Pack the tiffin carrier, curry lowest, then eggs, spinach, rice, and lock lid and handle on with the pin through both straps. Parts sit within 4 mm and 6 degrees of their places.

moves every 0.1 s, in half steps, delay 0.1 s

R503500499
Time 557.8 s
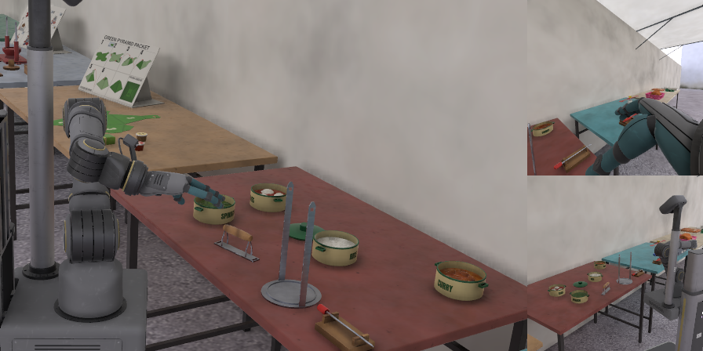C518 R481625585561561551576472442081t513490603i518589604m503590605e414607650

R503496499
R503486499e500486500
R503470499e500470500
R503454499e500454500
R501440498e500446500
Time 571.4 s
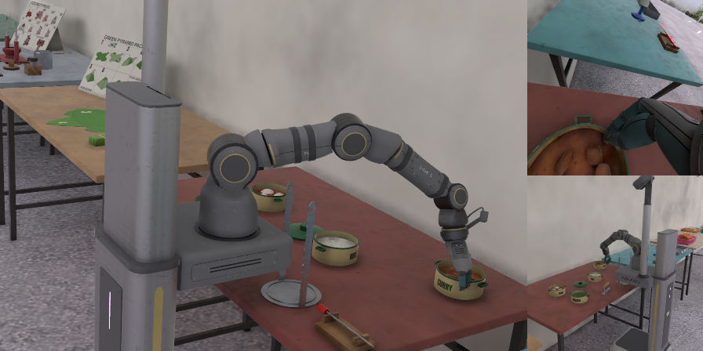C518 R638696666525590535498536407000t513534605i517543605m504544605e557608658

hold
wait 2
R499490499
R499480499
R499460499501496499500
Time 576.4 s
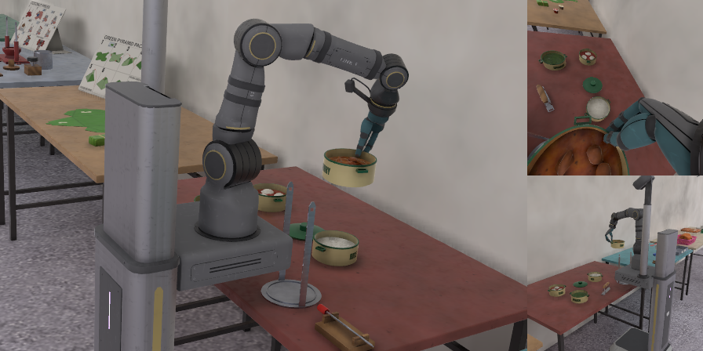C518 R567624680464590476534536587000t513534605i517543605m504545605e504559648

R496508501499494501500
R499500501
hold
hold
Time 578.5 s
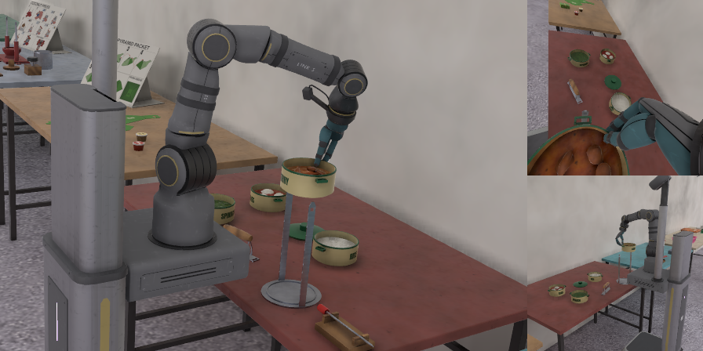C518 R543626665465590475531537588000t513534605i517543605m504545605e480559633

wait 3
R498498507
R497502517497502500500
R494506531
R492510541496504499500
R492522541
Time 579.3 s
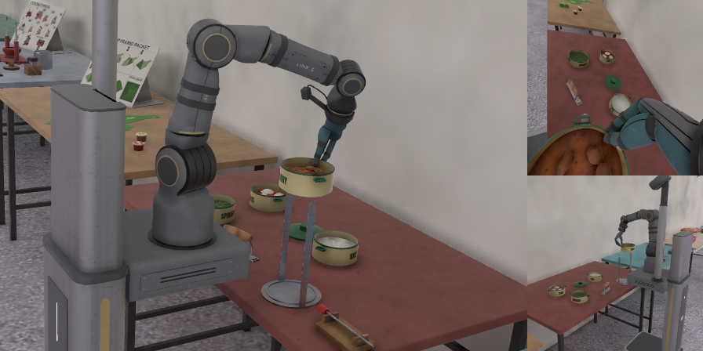C518 R542627669465590474532537587000t513534605i517543605m504545605e481559633

R494534534497504500500
R497548520
R498556510
R500550503
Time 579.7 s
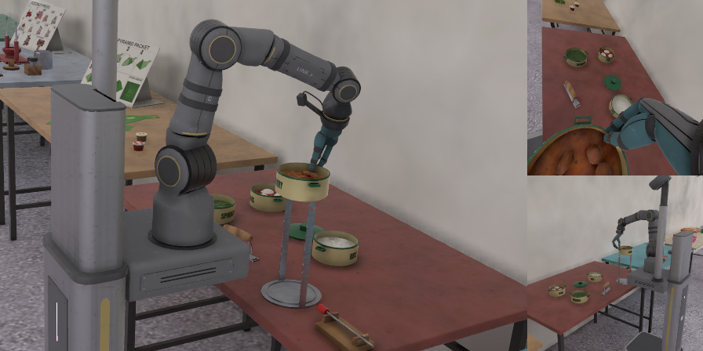C518 R541634674465590474534538586000t513534605i517543605m504545605e483559631

R500538500
R501522499
hold
hold
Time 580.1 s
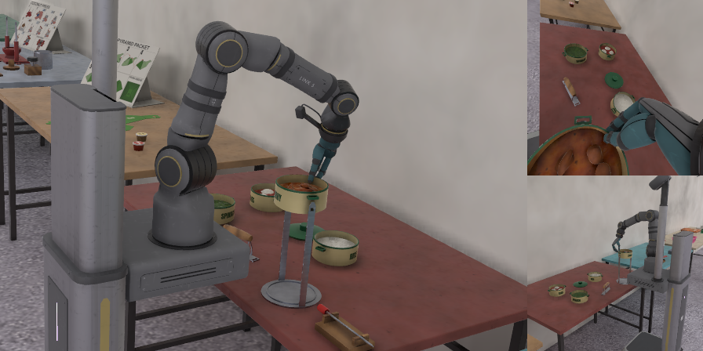C518 R541639674465590474534538586000t513534605i517543605m504545605e486560630

R500498500
hold
hold
hold
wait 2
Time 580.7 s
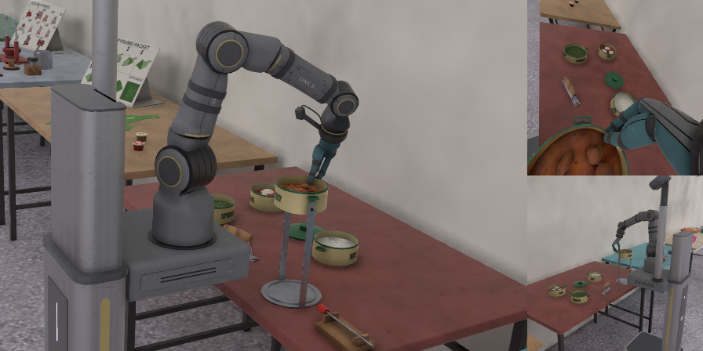C518 R541639674465590474534538586000t513534605i517543605m504545605e486560630

hold
hold
R501496499
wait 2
R501500499
R501504499
R501512499496500501500
R500520500
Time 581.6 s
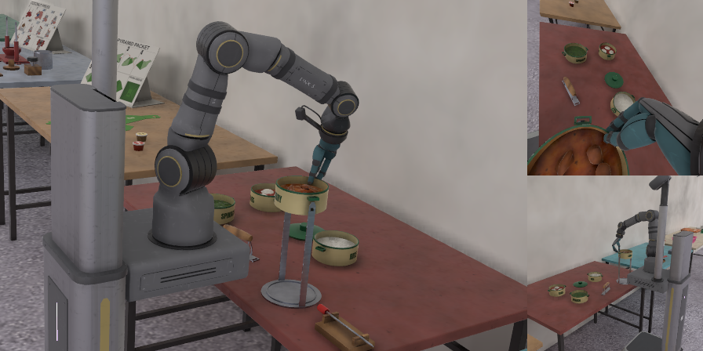C518 R541640674465590474534538586000t513534605i517543605m504545605e486560630

R500532500
R500546500
R501566499
R501584499
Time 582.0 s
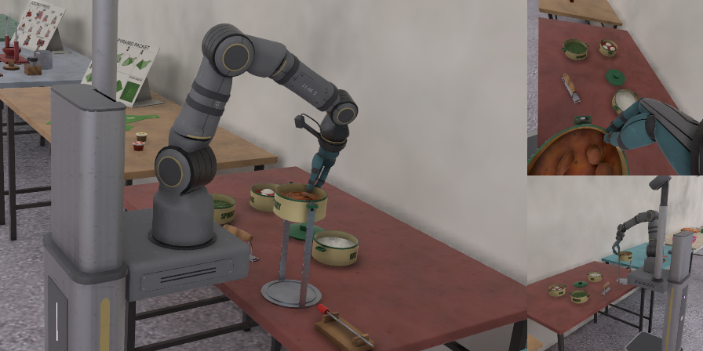C518 R541647674465590473534539586000t513534605i517543605m504545605e491561628

R500600500
R500606500500498500500
R500610500
R500608500
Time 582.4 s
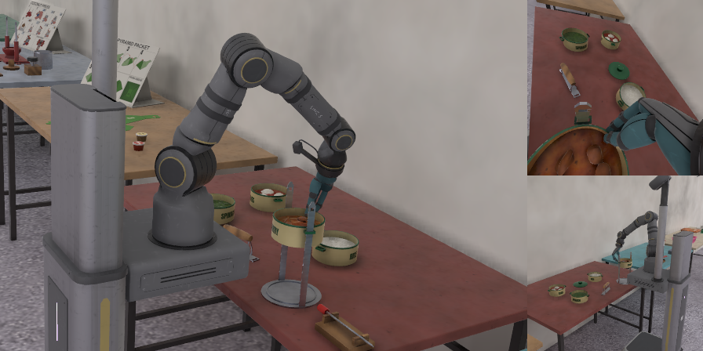C518 R541664673464590473533539586000t513534605i517543605m504545605e502566624

R500610500
R500608500
R500604500
R500594500
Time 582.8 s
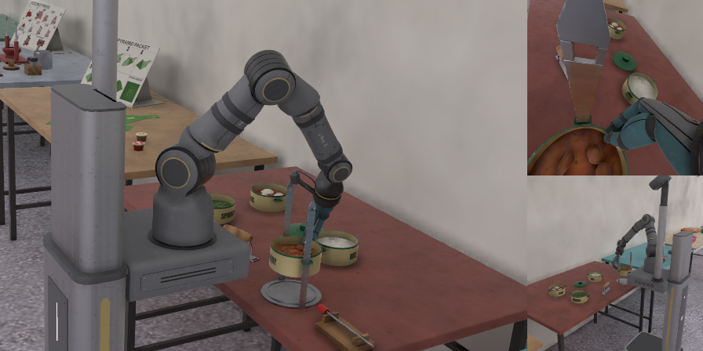C518 R541682673465590474533538586000t513534605i517543605m504545605e513574624

R500574500
R499554499
R500534500
R500520500
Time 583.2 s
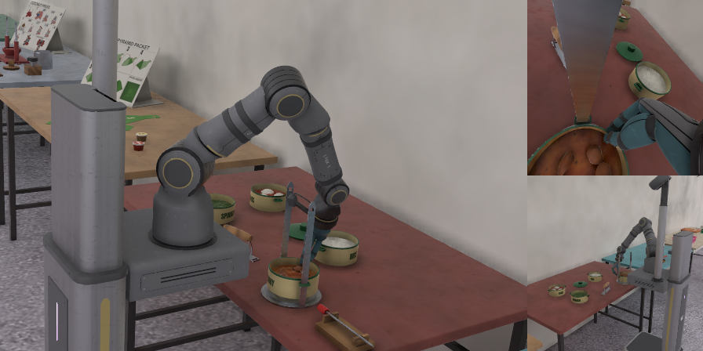C518 R541693673465590474533538586000t513534605i517543605m504545605e520580626

hold
hold
hold
R500498500500500500500t504521490i500488494m500492496
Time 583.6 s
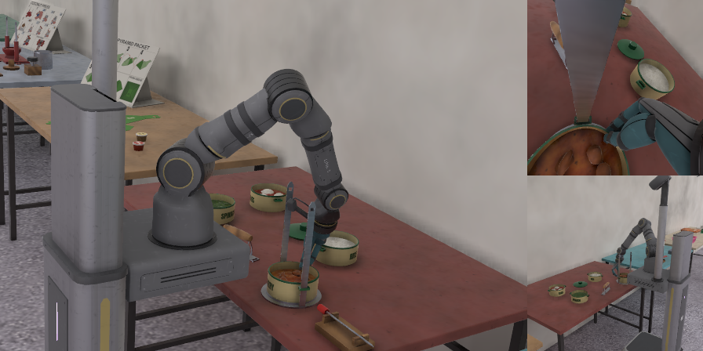C518 R541694674465590474533538586000t513534605i517543605m504545605e520581626

Rt501508498i500496499m500497499
Rt500499500i499501500m500501500
Rt500499500i499501500m500502500
Rt500499500i500502500m500503500
Rt500499499i500502499m500503500
Rt500495499i499507499m500506500
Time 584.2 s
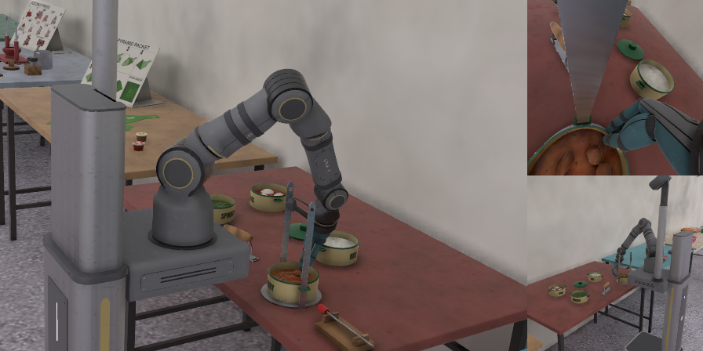C518 R541694674465590474533538586002t512531605i517545606m504547605e520581626

Rt500489499i500512500m500510500
Rt500491500i500510501
Ri501506500m499505500
Ri501502500
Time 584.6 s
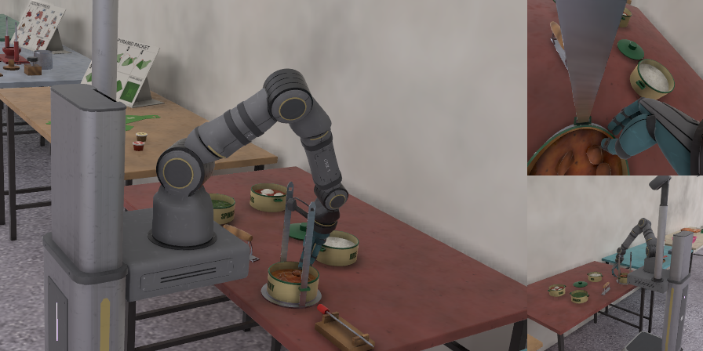C518 R541694674465590474533538586020t512523604i517556605m504556605e520581626

hold
hold
R500490500
R504478501
R513460507
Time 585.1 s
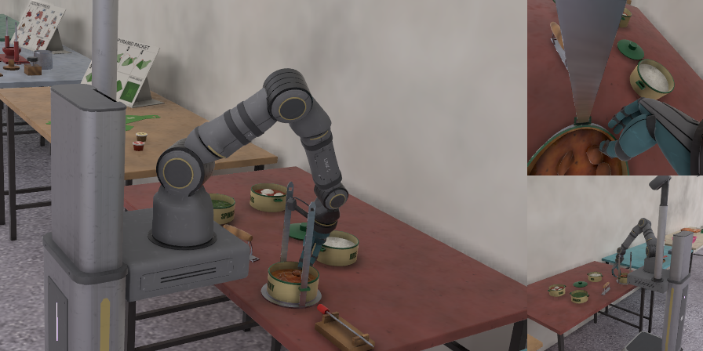C518 R541693674465590474533538586023t512522605i518557605m503557605e520580626

R525444515
R543436525
R552438531
R550450529
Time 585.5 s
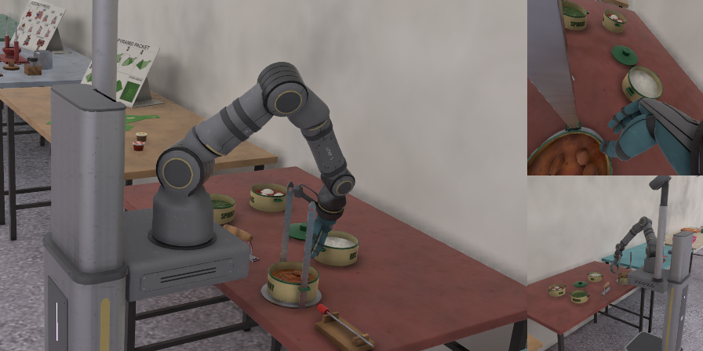C518 R547684677465590473533538586023t512522605i518557605m503557605e517577627

R539464523
R525480515
hold
hold
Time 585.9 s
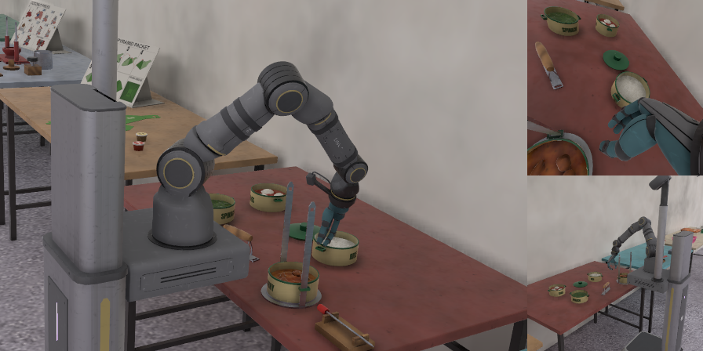C518 R552679680465590473533538586023t512522605i518557605m503557605e518578628

hold
hold
B501502500
B504510500
B509521500
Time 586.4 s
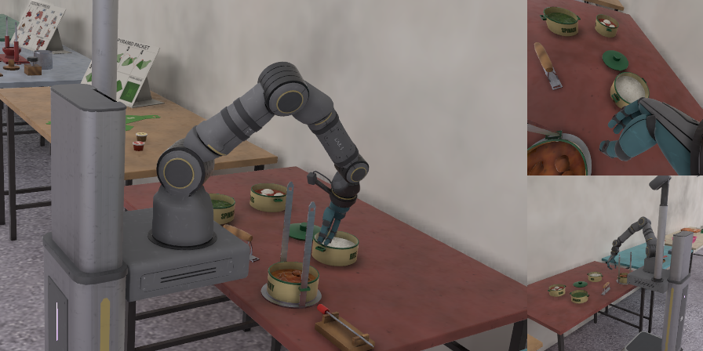C518 R552679681465590474533538586023t512522605i518557605m503557605e517578629

B513532500
B517541501
B520550501
B523556500
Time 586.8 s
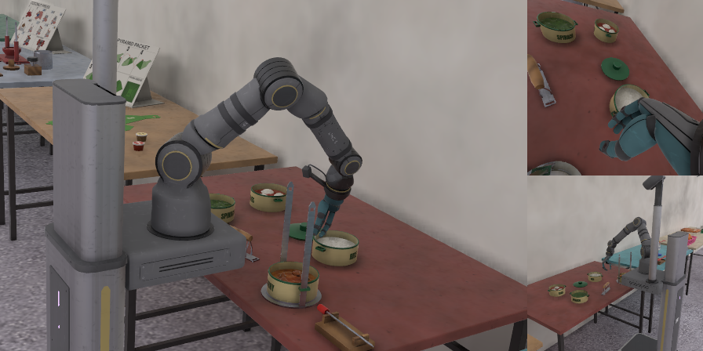C518 R549679698465590474533538586023t512522605i518557605m503557605e514578647

B525561500
B526563501
B526564501
B526562500
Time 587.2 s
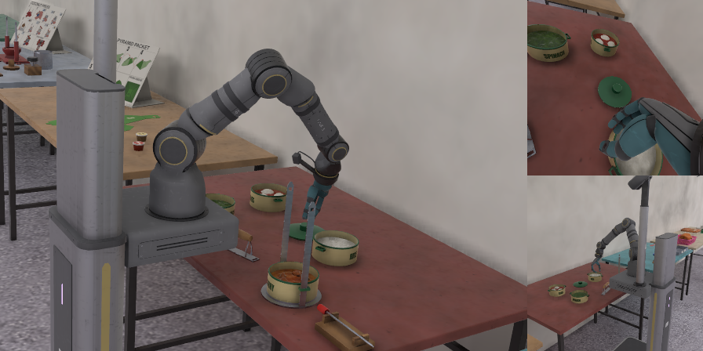C518 R543679726465590473533538586023t512522605i518557605m503557605e509578674

B524559500
B521553501
B518545501
B515535500
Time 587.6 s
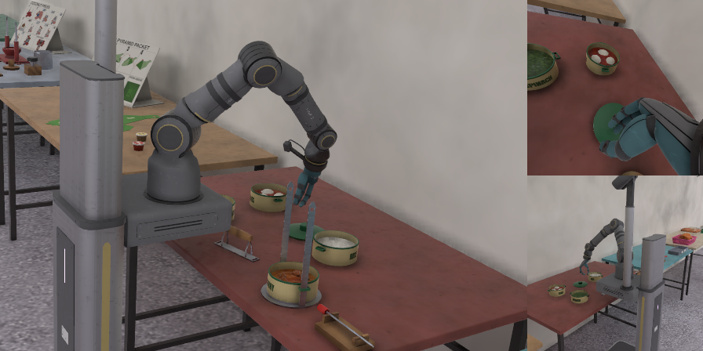C518 R539679750465590473532538586023t512522605i518557605m503557605e505578698

B511525500
B506515500
hold
hold
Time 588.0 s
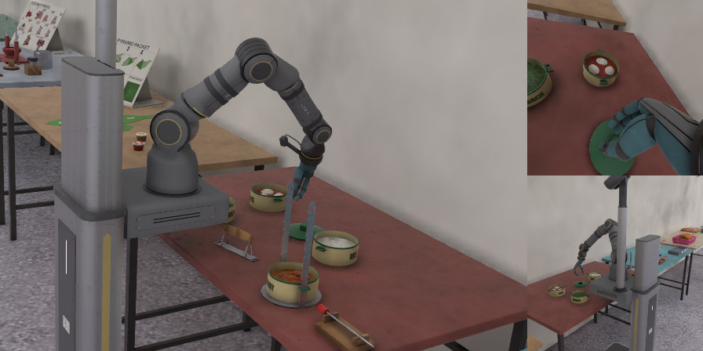C518 R538679758465590473532538586023t512522605i518557605m503557605e504578706

hold
hold
hold
R501500501
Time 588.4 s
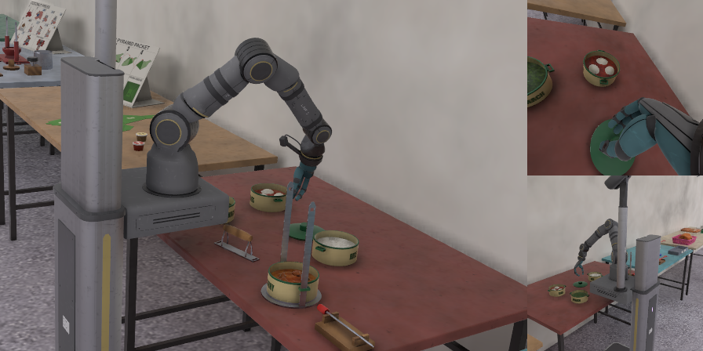C518 R538679758465590473533538586023t512522605i518557605m503557605e504578706

R504500507
R508504523500502503500
R510508543501504504500e515516536
R514512567501506507500e519522557
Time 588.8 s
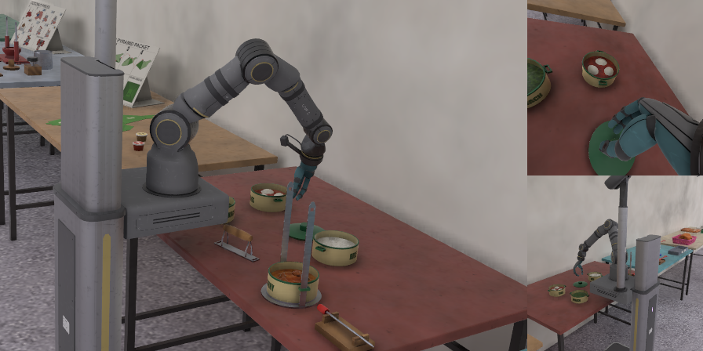C518 R539680761464589474533539586023t512522605i518557605m503557605e505579708

R517516587501508507500e520528578
R515520608501506507500e518536594
R509522625500506506500e509542608
R500520639500502503500e498546619
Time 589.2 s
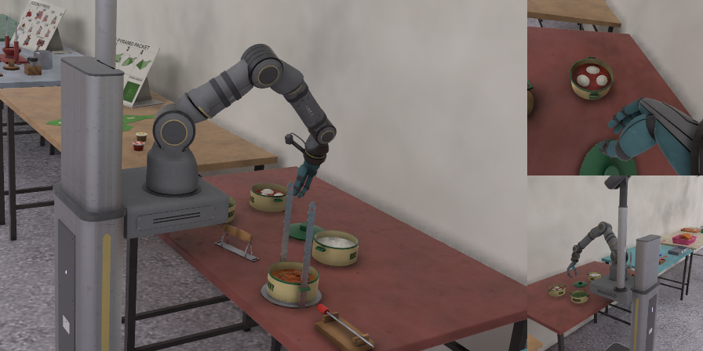C518 R541683776459588476534540585023t512522605i518557605m503557605e508585722

R490518648499500499500e483548624
R477514652500496494500e469546624
R464508651502492493500e458544615
R453502642503490492500e451540602
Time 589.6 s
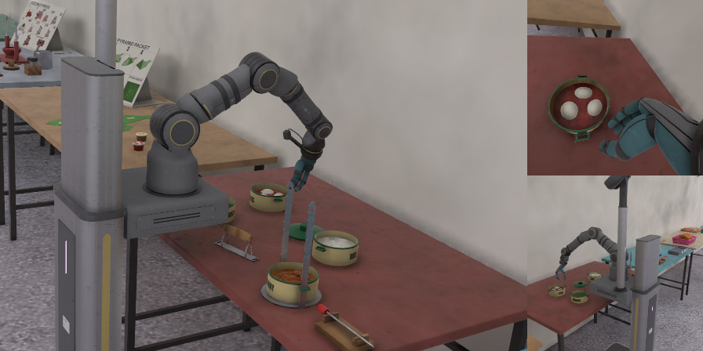C518 R538686800460588474533540585023t512522605i518557605m503557605e504593741

R449498626503488492500e450536587
R451494602504490493500e456528567
R460494574503492494500e467520546
R475496543e477510525
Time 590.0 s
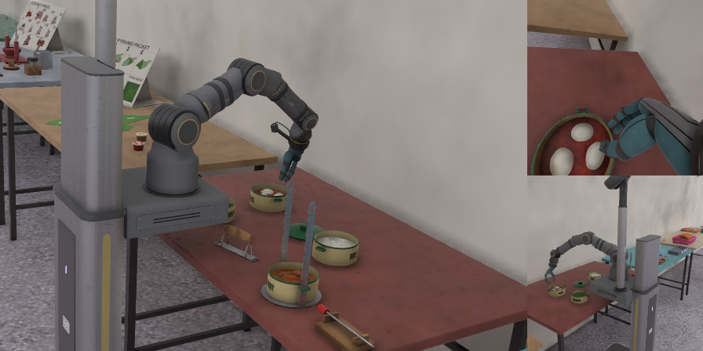C518 R531685819465590473530538588023t512522605i518557605m503557605e497598754

hold
hold
hold
hold
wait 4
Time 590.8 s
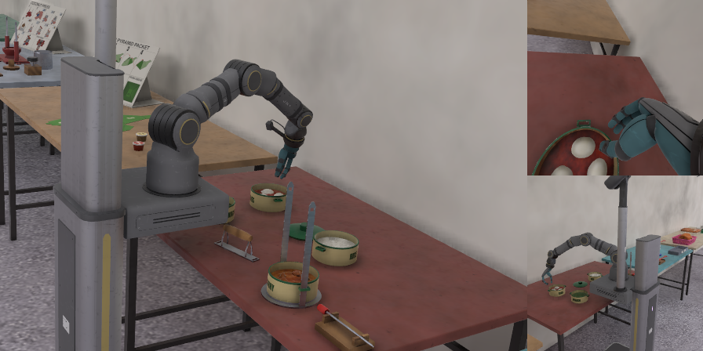C518 R529685821466590474529537588023t512522605i518557605m503557605e496598755

hold
R501512499503498500500
R501526499
R501542499
R503548500
R503544500
